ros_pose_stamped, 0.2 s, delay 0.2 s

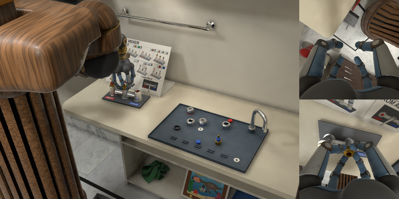R 756 85 91, 0 0 -100, -59 -81 0, 28, tips 0 -24 178, 23 -6 177, 7 23 178, -24 7 178. L 437 300 275, 0 0 -100, -26 -96 0, 60, tips 0 40 179, 39 0 179, 0 -40 179, -40 0 179. Base. Camera -692 -786 1067, 75 37 -54, 40 -91 -6
right_pose: {position: {x: 0.7559, y: 0.0850, z: 0.0906}, orientation: {x: 0.950, y: -0.311, z: -0.002, w: 0.001}}
right_gripper: {position: 0.0278}
right_thumb: {thumb_x: 0.0000, thumb_y: -0.0242, thumb_z: 0.1775}
right_index: {index_x: 0.0227, index_y: -0.0061, index_z: 0.1773}
right_middle: {middle_x: 0.0067, middle_y: 0.0232, middle_z: 0.1782}
right_ring: {ring_x: -0.0239, ring_y: 0.0066, ring_z: 0.1780}
left_pose: {position: {x: 0.4366, y: 0.2998, z: 0.2754}, orientation: {x: -0.991, y: 0.133, z: -0.001, w: 0.001}}
left_gripper: {position: 0.0601}
left_thumb: {thumb_x: 0.0000, thumb_y: 0.0398, thumb_z: 0.1788}
left_index: {index_x: 0.0394, index_y: 0.0000, index_z: 0.1787}
left_middle: {middle_x: 0.0000, middle_y: -0.0398, middle_z: 0.1788}
left_ring: {ring_x: -0.0396, ring_y: 0.0000, ring_z: 0.1786}
base: {forward: 0.0000, left: 0.0000, turn_left: 0.000}

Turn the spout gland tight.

right_pose: {position: {x: 0.7561, y: 0.0851, z: 0.0917}, orientation: {x: 0.943, y: -0.333, z: 0.003, w: 0.001}}
right_gripper: {position: 0.0128}
right_thumb: {thumb_x: 0.0010, thumb_y: -0.0063, thumb_z: 0.1676}
right_index: {index_x: -0.0022, index_y: 0.0116, index_z: 0.1613}
right_middle: {middle_x: -0.0093, middle_y: -0.0038, middle_z: 0.1623}
right_ring: {ring_x: 0.0038, ring_y: -0.0113, ring_z: 0.1611}
left_pose: {position: {x: 0.4367, y: 0.2996, z: 0.2754}, orientation: {x: -0.991, y: 0.133, z: -0.001, w: 0.001}}
left_gripper: {position: 0.0598}
left_index: {index_x: 0.0397, index_y: 0.0000, index_z: 0.1788}
left_middle: {middle_x: 0.0000, middle_y: -0.0399, middle_z: 0.1785}
left_ring: {ring_x: -0.0399, ring_y: 0.0000, ring_z: 0.1788}
